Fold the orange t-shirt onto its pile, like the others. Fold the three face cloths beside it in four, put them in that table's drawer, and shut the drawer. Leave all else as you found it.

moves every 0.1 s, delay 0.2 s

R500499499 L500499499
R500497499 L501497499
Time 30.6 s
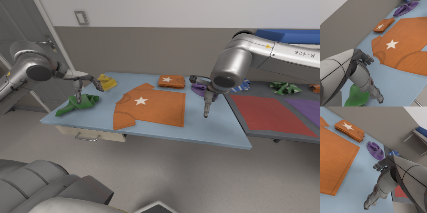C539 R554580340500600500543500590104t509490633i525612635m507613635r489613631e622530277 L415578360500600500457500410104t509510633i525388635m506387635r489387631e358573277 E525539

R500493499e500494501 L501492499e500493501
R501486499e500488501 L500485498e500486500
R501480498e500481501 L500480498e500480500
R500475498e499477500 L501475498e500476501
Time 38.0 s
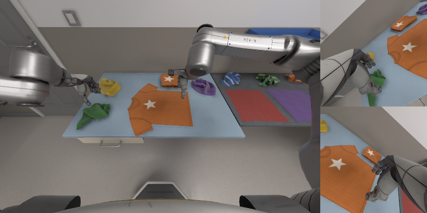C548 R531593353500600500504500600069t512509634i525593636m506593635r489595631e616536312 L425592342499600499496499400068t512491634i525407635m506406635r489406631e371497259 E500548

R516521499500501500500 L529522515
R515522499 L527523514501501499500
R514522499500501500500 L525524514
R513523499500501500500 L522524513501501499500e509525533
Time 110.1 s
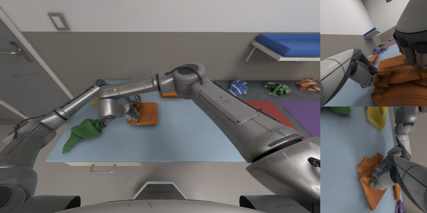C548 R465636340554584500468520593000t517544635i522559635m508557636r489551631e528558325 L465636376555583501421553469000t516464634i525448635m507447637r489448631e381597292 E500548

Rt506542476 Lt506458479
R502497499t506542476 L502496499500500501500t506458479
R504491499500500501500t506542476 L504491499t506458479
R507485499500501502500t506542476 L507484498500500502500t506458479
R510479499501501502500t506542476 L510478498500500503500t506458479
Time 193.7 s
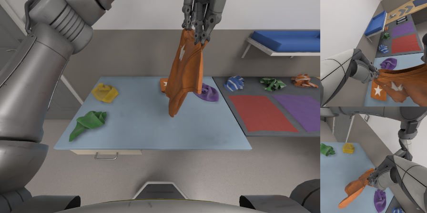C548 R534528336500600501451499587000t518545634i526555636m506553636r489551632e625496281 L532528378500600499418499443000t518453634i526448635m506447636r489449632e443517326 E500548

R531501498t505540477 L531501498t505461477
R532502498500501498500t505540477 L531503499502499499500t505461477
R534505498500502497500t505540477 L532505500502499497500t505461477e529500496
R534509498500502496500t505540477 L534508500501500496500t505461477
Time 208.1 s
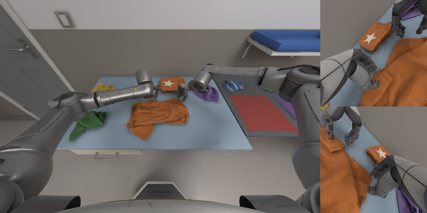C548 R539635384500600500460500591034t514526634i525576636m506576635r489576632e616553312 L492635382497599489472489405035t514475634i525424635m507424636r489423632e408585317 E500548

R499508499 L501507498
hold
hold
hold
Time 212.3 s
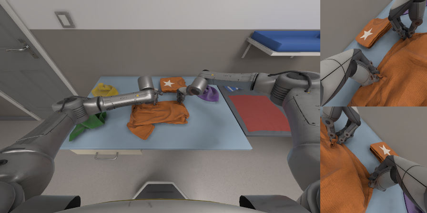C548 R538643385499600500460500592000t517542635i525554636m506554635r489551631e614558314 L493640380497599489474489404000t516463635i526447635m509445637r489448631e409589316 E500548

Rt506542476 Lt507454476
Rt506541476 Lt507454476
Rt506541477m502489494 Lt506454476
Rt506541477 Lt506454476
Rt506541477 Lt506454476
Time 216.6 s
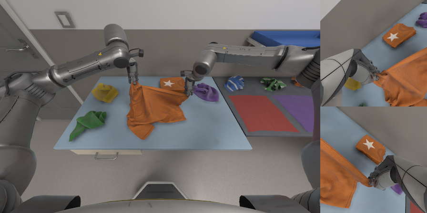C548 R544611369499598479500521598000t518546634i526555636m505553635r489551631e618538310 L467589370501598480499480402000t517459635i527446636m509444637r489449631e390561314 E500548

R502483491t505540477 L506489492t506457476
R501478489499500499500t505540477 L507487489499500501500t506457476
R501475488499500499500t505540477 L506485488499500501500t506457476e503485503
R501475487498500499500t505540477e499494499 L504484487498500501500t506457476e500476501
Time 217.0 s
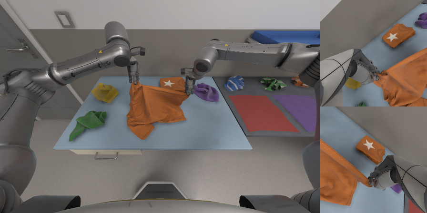C548 R544607368500598478500522598000t518546634i526555636m505553635r489551631e618535309 L469587368500598479500479402000t517459635i527446636m509445637r489449631e392558315 E500548

R501475487t505539477e502487495 L502483487t506457476e499478500
R501476486498499499500t505539477 L502482487498500500500t506457476e499483500
R501474486t505539477 L501480486t506457476e499481499
R501475486498500500500t505539478 L501479486t506457476e497475497
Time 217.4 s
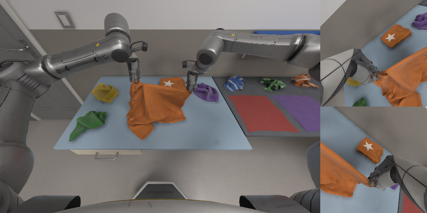C548 R544597363500597477501523597000t518546634i526555636m505553635r489551631e620530307 L471581363500597477500477403000t517459635i527446636m509445637r489449631e392551316 E500548

R501476485t505539478 L501478485498500500500t506457476e498476497
R501476484498500500500t505539478 L501476485t506457476e499473496
R501475484t505539478 L500474485498500501500t506457476e499470495
R501477484498500499500t505539478 L500475484t506457476e499474495
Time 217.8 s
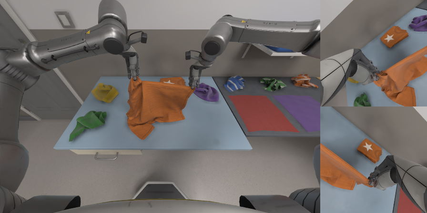C548 R544586356500597475501525597000t518546634i526556636m505553635r489551631e622523303 L472572357500597475500475403000t517459635i527446636m509445637r489449631e390538314 E500548

R501481487t505539478 L500479486498501500500t506457476
R501486490t505539478 L499484490t506457476
Rt505539478 L499490495499500500500t506457476
R500497498t505539478 Lt506457476
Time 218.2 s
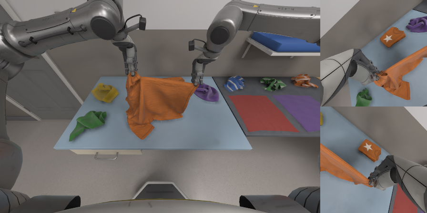C548 R544578351501596473501527596000t518546634i526556636m505553635r489551631e622520302 L472564352499596473500473404000t517459635i527446636m509445637r489449631e390531313 E500548

R500499499t505539478 Lt506457476
Rt505539478 Lt506457476
Rt505539478 Lt506457476
Rt505539478 Lt506457476
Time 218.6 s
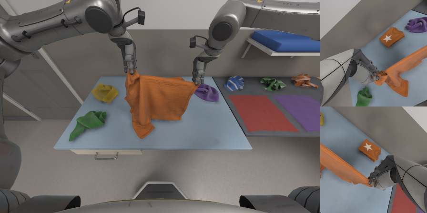C548 R545576350501596473501527596000t518546634i526556636m505553635r489551631e623519301 L472561350500596472500472404000t517459635i527446636m509445637r489449631e390529312 E500548

Rt505539478 Lt506457476
Rt505539478 Lt506457476
Rt505539478 Lt506457476
Rt505539478 Lt506457476
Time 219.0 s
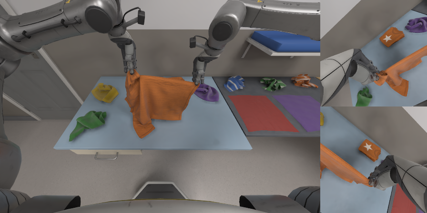C548 R545576350501596473501527596000t518546634i526556636m505553635r489551631e623519301 L472561350500596472500472404000t517459635i527446636m509445637r489449631e390529312 E500548

Rt505539478 Lt506457476
Rt505539478 Lt506457476
Rt505539478 Lt506457476
Rt505539478 Lt506457476
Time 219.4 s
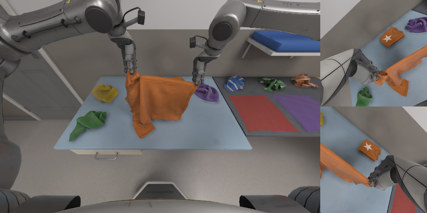C548 R545576350501596473501527596000t518546634i526556636m505553635r489551631e623519301 L472561350500596472500472404000t517459635i527446636m509445637r489449631e390529312 E500548

Rt505539478 Lt506457476
Rt505539478 Lt506457476
Rt505539478 Lt506457476
Rt505539478 Lt506457476
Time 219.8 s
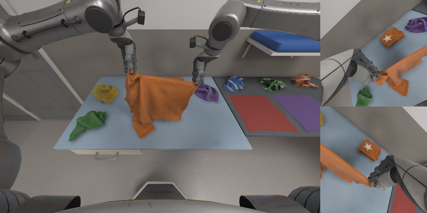C548 R545576350501596473501527596000t518546634i526556636m505553635r489551631e623519301 L472561350500596472500472404000t517459635i527446636m509445637r489449631e390529312 E500548

Rt505539478 Lt506457476
Rt505539478 Lt506457476
Rt505539478 Lt506457476
Rt505539478 Lt506457476
R500501501t505539478 L500502502t506457476
R500504506t505539478 L500507507t506457476
R500509513t505539478 L500513512501500500500t506457476
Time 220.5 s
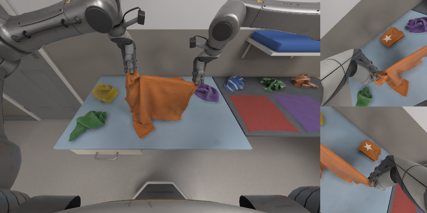C548 R545576350501596473501527596000t518546634i526556636m505553635r489551631e623519301 L472561351500596472500472404000t517459635i527446636m509445637r489449631e390530312 E500548

R500513518501499501500t505539478 L499518517t506457476
R500515520t505539478 L499521520501500500500t506457476
R500516521t505539478 L500523520502500500500t506457476
R500515521502500500500t505539478 L501522520t506457476
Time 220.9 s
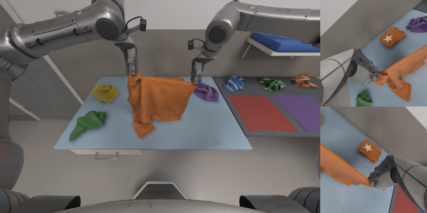C548 R544581357500596473500527596000t518546634i526556636m505553635r489551631e621522304 L472568357500596473500473404000t517459635i527446636m509445637r489449631e391534314 E500548

R500515520t505539478 L500522521t506457476
R500516520502500500500t505539478 L500522521502500500500t506457476
R500516519t505539478 L500522521t506457476
R500516519502500500500t505539478 L500522521502501500500t506457476
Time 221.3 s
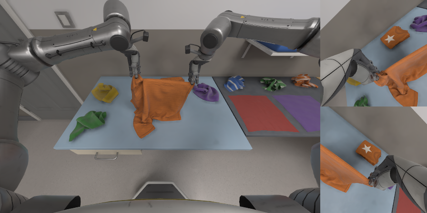C548 R544587366500597474500526597000t518546634i526556636m505553635r489551631e618526307 L473578366500597475500475403000t517459635i527446636m509445637r489449631e393541316 E500548

R501516519t505539478 L501521521503501500500t506457476
R500516519503500500500t505539478 L501521521503500500500t506457476
R501517518t505539478 L500520521503500500500t506457476
R500517518503500500500t505539478 L500520521504500500500t506457476
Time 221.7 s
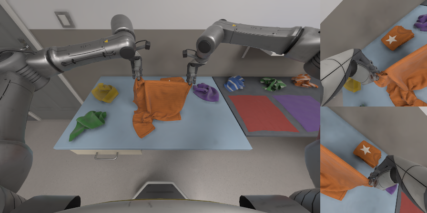C548 R544593373500597476500524597000t518546634i526556636m505553635r489551631e616530310 L473586374500597477499477403000t517459635i527446636m509445637r489449631e395545318 E500548

R501517518t505539478 L500521522t506457476
R501517518502500500500t505539478 L500521522503500500500t506457476
R501517517502499500500t505539478 L500520522504500500500t506457476
R501516517503500500500t505539478 L500521521t506457476
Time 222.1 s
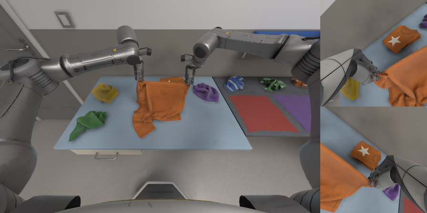C548 R545601382500598478500522598000t518546634i526555636m505553635r489551631e612535314 L473595385500598481500481402000t517459635i527446636m509445637r489449631e399552320 E500548

R501516516503500500500t505539478 L501521521503500500500t506457476e512512505
R501516516t505539478 L501520522504500500500t506457476e512511505
R500515516503500500500t505539478 L501521521504500500500t506457476e513513505
R500515516t505539478 L501522521503500500500t506457476e514514505
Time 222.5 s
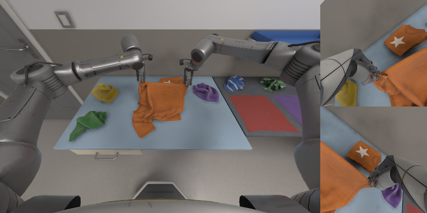C548 R545608389500598481500519598000t518546634i526555636m505553635r489551631e610539315 L474603393500599484500484401000t517459635i527446636m509445637r489449631e402556321 E500548

R501513515503500500500t505539478 L501521521503500500500t506457476
R501514515503500500500t505539477 L501521521503500500500t506457476
R501512515503500500500t505539477 L502521521503500500500t506457476
R500513514503500500500t505539477 L502522521503500500500t506457476
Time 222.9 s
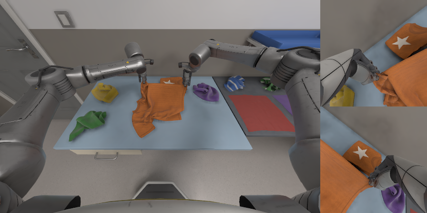C548 R545614396500599483500517599000t518546634i526555636m505553635r489551631e607543318 L474612403500599487500487401000t517459635i527446636m509445637r489449631e406560323 E500548

R501513514503500500500t505539478 L502522520503500500500t506457476
R501513514503499500500t505539478 L503522520503500500500t506457476
R500513513503499500500t505539477 L503522520503500500500t506457476
R500512512503500500500t505539477 L503522519504500500500t506457476
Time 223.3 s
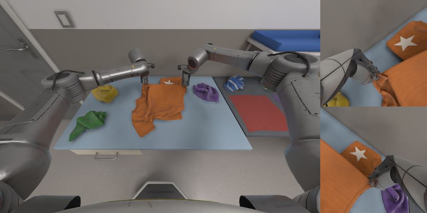C548 R545619402500599486500514599000t518546634i526555636m505553635r489551631e604547320 L475621412500599490500490401000t517459635i527446636m509445637r489449631e413565324 E500548

R500512511t505539477 L504522518505500501500t506457476
R501512511503500500500t505539477 L505522518505500501500t506457476
R501512511503500500500t505539477 L507522518505500500500t506457476
R501510509503500500500t505539477 L507520515505500500500t506457476
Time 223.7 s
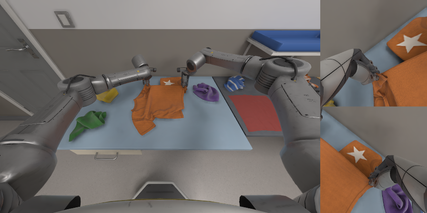C548 R546625408500599489500511599000t518546634i526555636m505553635r489551631e600551321 L477630421500600494500494400000t517459635i527445636m509445637r489449631e422571326 E500548

R500507506t505539477 L506516511504500500500t506457476
R499504502t505539477 L503510506t506457476
Rt505539477 L501504502502500500500t506457476
Rt505539477 Lt506457476
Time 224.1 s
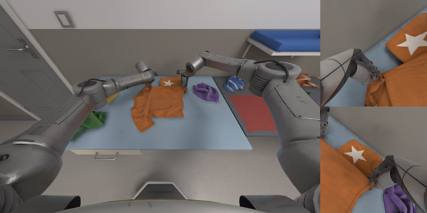C548 R546629412500600492500508600000t518546634i526555636m505553635r489551631e598555322 L480638427500600499500499400000t517459635i527445636m509445637r489449631e431576326 E500548

Rt505539477 Lt506457476
Rt505539477 Lt506457476
Rt505539477 Lt506457476
R500499499501500500500t505539477 Lt506457476
Rt505539477 Lt506457476
Rt505539477 Lt506457476
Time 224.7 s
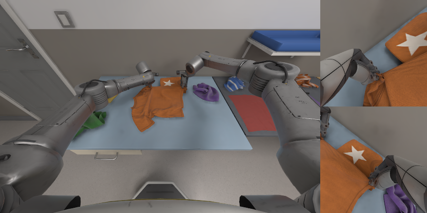C548 R546629412500600492500508600000t518546634i526555636m505553635r489551631e597555323 L480638428500600500500500400000t517459635i527445636m509445637r489449631e432576326 E500548

Rt505539477 L499500501t505462480i493522489m497513492r500497500
Rt505539477 L499503505t501483492i498501499m498498497r500487501
Rt505539477 L499503506t498510499i499485500m498486499r500477501
Rt505539477 Lt497520500i500483499m499479499r500476500
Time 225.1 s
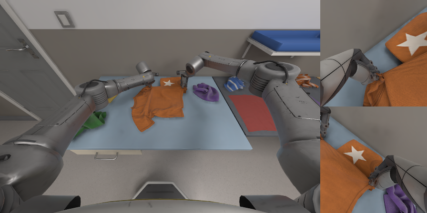C548 R546629412500600493500507600000t518546634i526555636m505553635r489551631e598555322 L480639429500600500500500400000t517459635i526445636m509444637r489447631e435577326 E500548

Rt505539477 Lt496523500i499478498m499480498
Rt505539477 L499499498t498515500i499485499m499488499
Rt505539477 Lt499504500i499493500m499496500
Rt505539477
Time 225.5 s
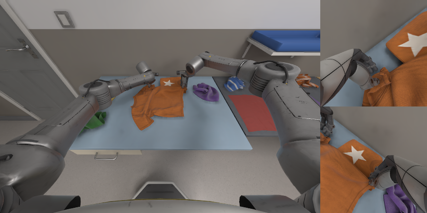C548 R546630412500600493500507600000t518546634i526555636m505553635r489551631e598555322 L480640430500600500500500400031t515474634i526428635m507425635r488423632e436577326 E500548

Rt505539477 Lt500498500i500502500
Rt505539477 Li500501500
Rt505539477 Lt500499500
Rt505539477
Rt505539477
Rt505539477
Rt505539477
Rt505539477
Rt505539477
Rt505539477
Rt505539477
Rt505539477 L499498497
Rt505539477
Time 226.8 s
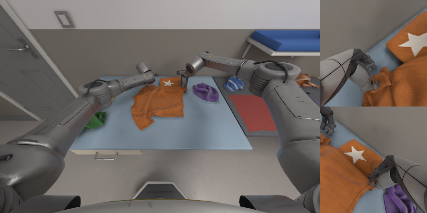C548 R546629412500600493500507600000t518546634i526555636m505553635r489551631e598555322 L480640430500600500500500400040t514477634i525421635m506421635r488421631e436577326 E500548

Rt505539477
Rt505539477
Rt505539477
Rt505539477 L500498498
Rt505539477 L499493501
Rt505539477 L498487504500501500500
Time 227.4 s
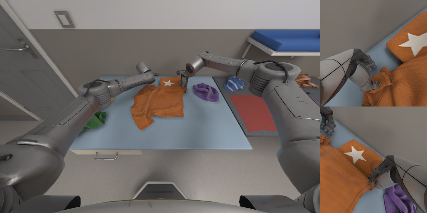C548 R546629412500600493500507600000t518546634i526555636m505553635r489551631e598555322 L480640430500600500500500400040t514477634i525421635m506421635r488421631e436577326 E500548

Rt505539477 L497481505e511486505
Rt505539477 L496477505500501501500
Rt505539477 L493475503500503501500
Rt505539477 L491478499500506500500
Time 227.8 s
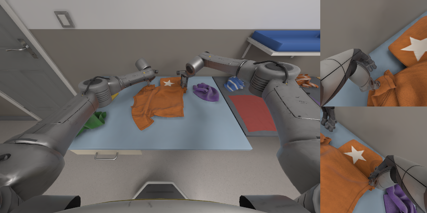C548 R546630412500600493500507600000t518546634i526555636m505553635r489551631e598556322 L479635432500600500499500400040t514477634i525421635m506421635r488421631e437574327 E500548

Rt505539477 L487480496500507499500
Rt505539477 L484481494500508500500
Rt505539477 L482482492500508500500
Rt505539478 L480483490500508500500
